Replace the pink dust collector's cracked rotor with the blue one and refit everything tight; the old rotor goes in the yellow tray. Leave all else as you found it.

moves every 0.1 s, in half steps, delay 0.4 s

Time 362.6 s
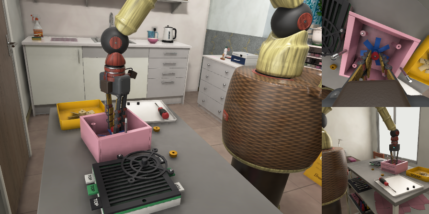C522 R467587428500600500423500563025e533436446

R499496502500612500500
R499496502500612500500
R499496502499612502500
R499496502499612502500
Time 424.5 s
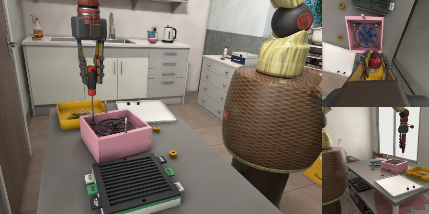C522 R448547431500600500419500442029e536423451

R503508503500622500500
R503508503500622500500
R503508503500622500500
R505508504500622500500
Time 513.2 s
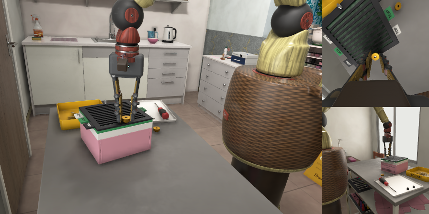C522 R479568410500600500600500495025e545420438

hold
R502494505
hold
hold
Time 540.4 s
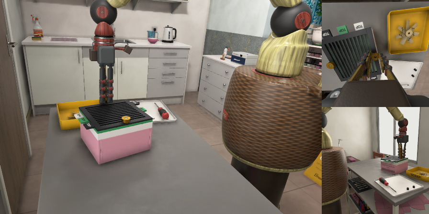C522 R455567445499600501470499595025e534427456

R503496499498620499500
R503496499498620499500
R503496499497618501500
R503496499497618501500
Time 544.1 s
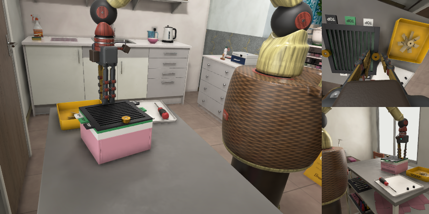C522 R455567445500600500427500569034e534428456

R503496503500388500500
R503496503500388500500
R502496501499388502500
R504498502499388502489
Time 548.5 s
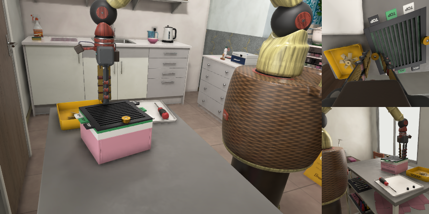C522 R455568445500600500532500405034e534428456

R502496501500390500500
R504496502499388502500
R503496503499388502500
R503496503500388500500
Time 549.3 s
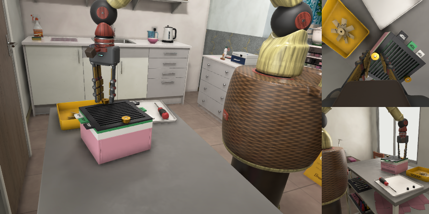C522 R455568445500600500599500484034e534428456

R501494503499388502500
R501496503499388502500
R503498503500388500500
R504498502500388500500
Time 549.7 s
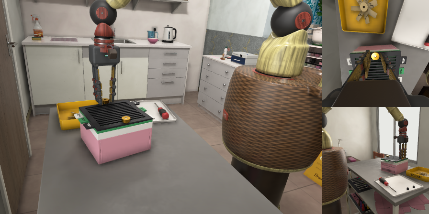C522 R455568445500600500577500564034e534428456

R502496501500388500500
R501496503500388500500
R503496503500386500500
R503496503499386502500
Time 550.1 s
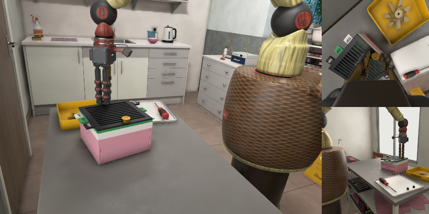C522 R455568445500600500504500600034e534428456

R502496501499388502500
R502496501500388500500
R504498502500388500500
R501498503499388502500
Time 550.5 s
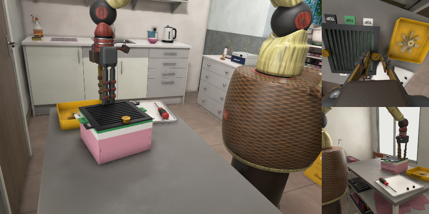C522 R455568445500600500427500569034e534428456

R503496503499388502500
R503494503499388502500
R504496502500388500500
R502498501500388500489
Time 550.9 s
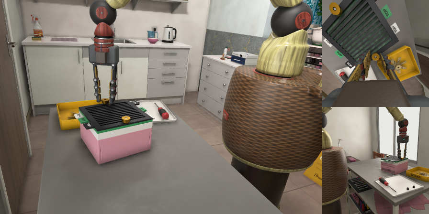C522 R455568445500600500400500491034e534428456

R502498501499388502500
R501496503499396502500
R503496503500434500500
R503496503500484500500
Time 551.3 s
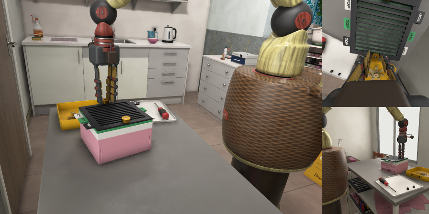C522 R456568445501600500440500420034e534428456

R502496501500544500500
R502496501500590500500
R502496501500610500500
R504496502500612500500
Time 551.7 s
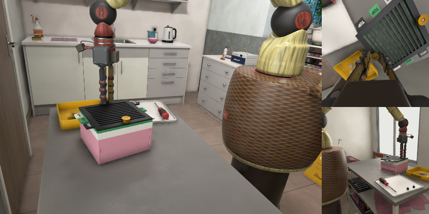C522 R455568445501600500496500400031e534428456

R504496502500612500500
R504496502500612500500
R504496502500612500500
R504496502500612500500
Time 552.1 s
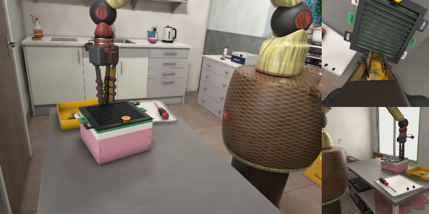C522 R455568445500600500436500423025e534428456

R504496502498612499500
R504496502498614499500
R504496502498614499500
R504496500499612497500
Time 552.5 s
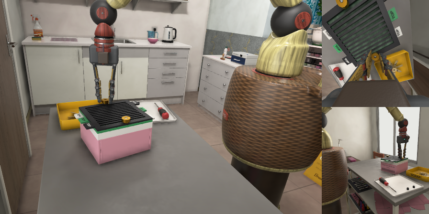C522 R455568445500600500400500496025e534428456

R504496500499612497500
R504496500500612500500
R504496500500612500500
R504496500498612499500
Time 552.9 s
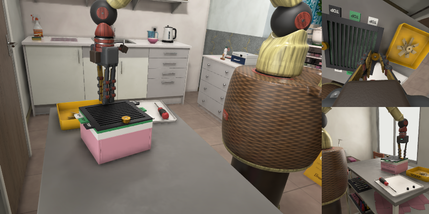C522 R455568445499600500431500572025e534428456

R504496500498612499500
R503496499498612499500
R503496499498614499500
R503496499498614499500
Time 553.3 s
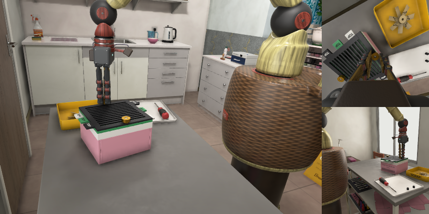C522 R455568445500600501508499600025e534428456

R502496501500612500500
R502496501500612500500
R502496501499612502500
R502496501497612501500
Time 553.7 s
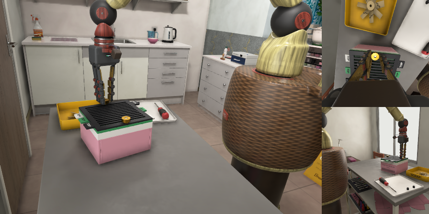C522 R455568445500600501580499560025e534428456

R502496501498612499500
R502496501500612500509
R504496502500612500500
R504496502500606500500
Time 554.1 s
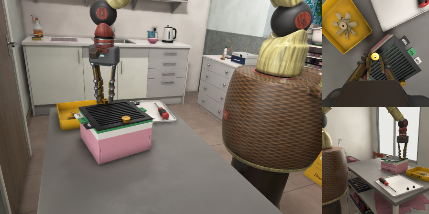C522 R455568445500600501598500480025e534428456

R504496502500566500500
R504498502500524500500
hold
hold
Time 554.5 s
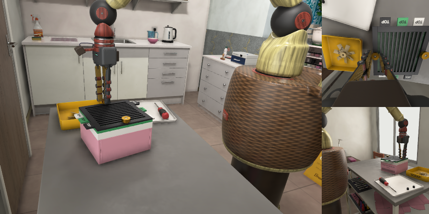C522 R455568445500600500551500414025e534428456

R501496503
hold
hold
R503496503500452500500
R503496503500406500500
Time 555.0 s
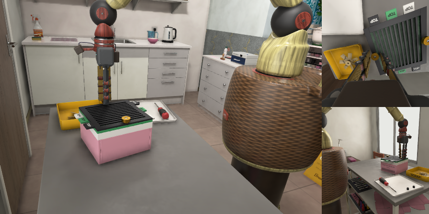C522 R455568445500600500533500405034e534428456

R502496501499390502500
R502496501499388502500
R503496503500386500500
R503496503500386500500
R503498503500388500500
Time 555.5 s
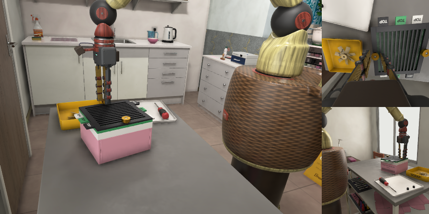C522 R455568445500600501563500422034e534428456

R504498502500388500500
R504496502500388500500
R502496501500388500500
R501496503500388500500
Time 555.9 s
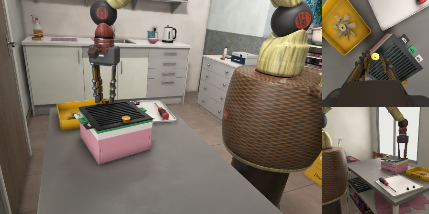C522 R455568445500600500600500496034e534428456

R501496503500388500500
R503496503500388500500
R504498502500388500500
R502496501499388502500
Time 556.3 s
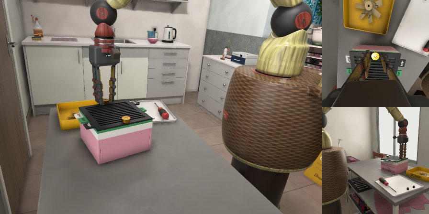C522 R455568445500600500570500572034e534428456

R502496501499388502500
R503496503500388500500
R503498503500386500500
R501496503500386500500
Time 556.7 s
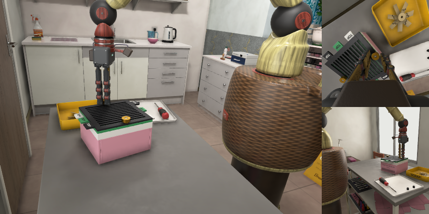C522 R455568445500600500493500600034e534428456

R501496503500388500500
R502496501499388502500
R504498502499388502500
R504496502500388500500
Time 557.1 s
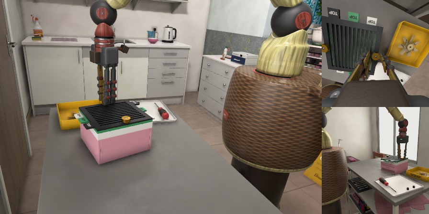C522 R455568445500600500420500560034e534428456

R503496503500388500500
R501496503499388502500
R501496503499388502484
R502496501500388500500
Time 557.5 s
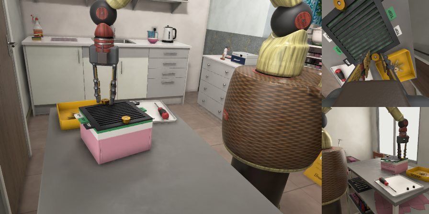C522 R455568445500600500402500480034e534428456

R504496502500396500500
R504498502499434502500
R501496503499476502500
hold
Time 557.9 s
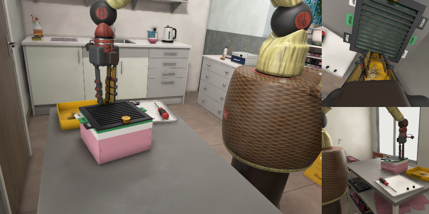C522 R455568445500600500450500414034e534428456

hold
R504498502500548500500
R504498502500598500490
R504498502500616500500
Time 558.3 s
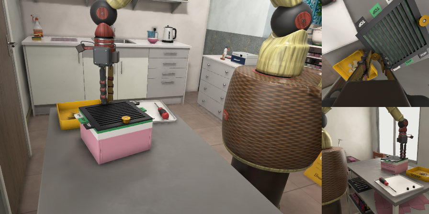C522 R455568445500600500498500400025e534428456

R504498502498616499500
R504498502498616499500
R504498502498610499500
R504498502498584499500
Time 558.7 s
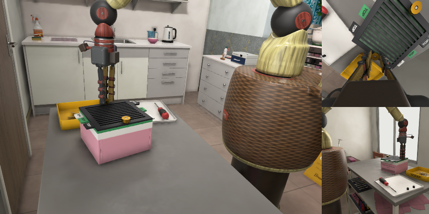C522 R455568445500600500463500407024e534428456

R504498502498554499500
R504498502500540500500
R504498502500538500500
R504498502498540499500
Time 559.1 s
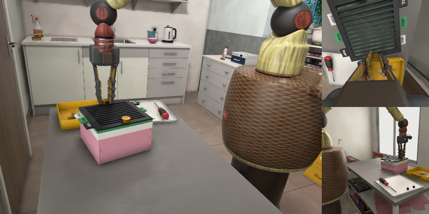C522 R455568445500600500406500467024e534428456

R504498502498544499500
R504498502498570499500
R504498500499598497500
R504498500499612497500
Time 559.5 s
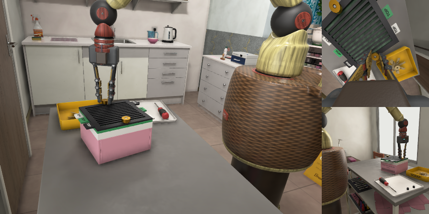C522 R455568445499600500400499502024e534428456

R504498500498612499500
R504498500498584499500
R504498500498554499500
R504498500498542499500
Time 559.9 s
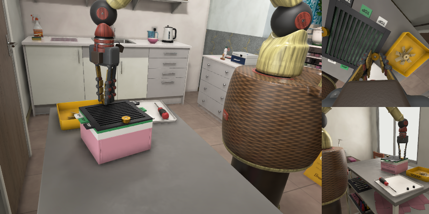C522 R455568445500600500415499552024e534428456

R504498500498540499500
R504498500498538499500
R504498500498542499500
R504498500498570499500
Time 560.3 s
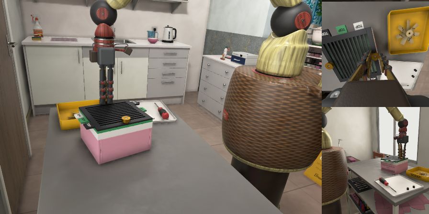C522 R455568445499600501462499593024e534428456

R504500500498600499500
R504500500498612499500
R503500499498616499500
R503500499498616499500
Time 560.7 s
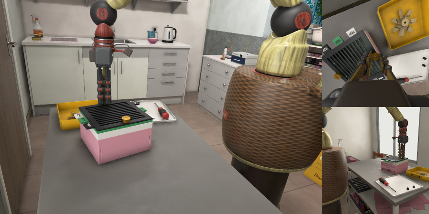C522 R455568445500600501492499600024e534428456

R503500499497616501500
R503500499497616501500
R503500499497612501500
R502496501500500500500
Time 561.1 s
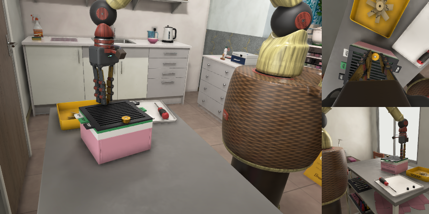C522 R455568445500600501566499575024e534428456

hold
hold
hold
hold
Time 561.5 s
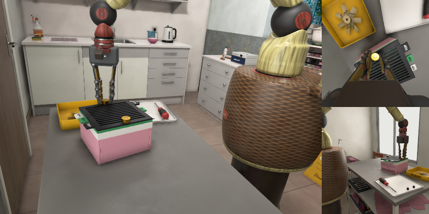C522 R455568445500600501600500499024e534429456

R502496501500504500500
R502498501500532500500
R502500501500558500500
R501500503500544500500
hold
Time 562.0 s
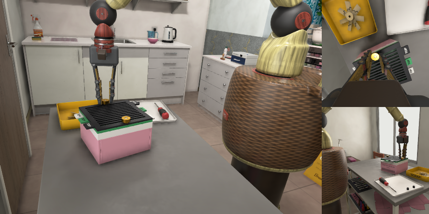C522 R455568445500600501598500519024e534428456

R501500503500504500500
hold
R501496503500500500500
hold
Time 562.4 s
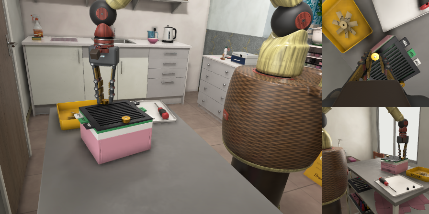C522 R455568445500600501600500492024e533429456

hold
hold
R501496503500500500510
hold
R503498503500502500500
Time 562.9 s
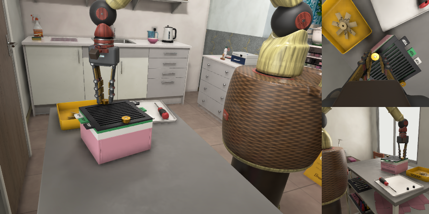C522 R455568445500600501600500491024e533429456

hold
hold
hold
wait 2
R502496501500500500484
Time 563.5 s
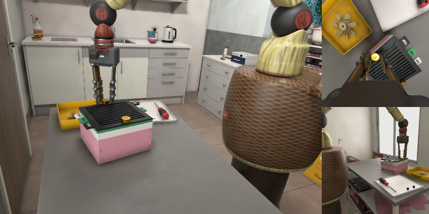C522 R455569445500600501599500490034e533429456

hold
hold
hold
hold
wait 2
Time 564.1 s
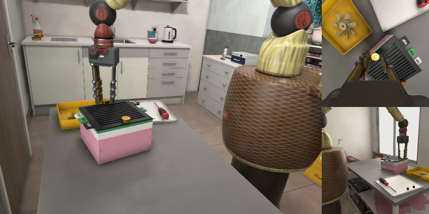C522 R455568445501600501599499490034e533429456

hold
hold
R503496503499500502490
hold
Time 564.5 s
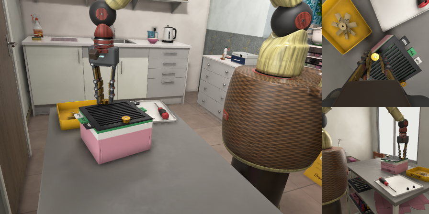C522 R455568445501600501599499490025e533429456

hold
R501496503500500500500
hold
hold
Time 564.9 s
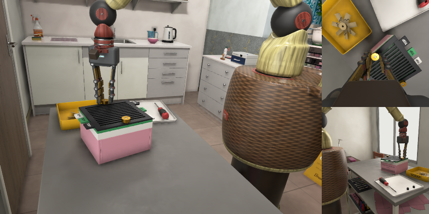C522 R455568445501600501599500490024e533429456

hold
R501498503500514500500
R501498503500530500500
R501498503500538500500
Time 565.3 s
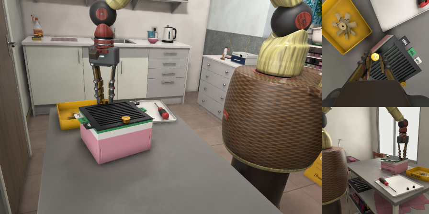C522 R455568445501600501599500490024e533429456

R501500503500538500500
R503500503500532500500
R503500503500524500500
R503500503500514500500
